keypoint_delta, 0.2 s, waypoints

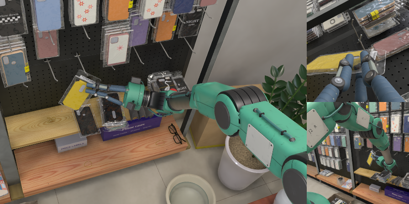R -77 1090 910, -99 -9 7, 7 -95 -30, 16. Camera 1383, 12 78 62, 99 -15 0

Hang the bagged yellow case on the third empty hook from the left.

R496504509500495500500503503
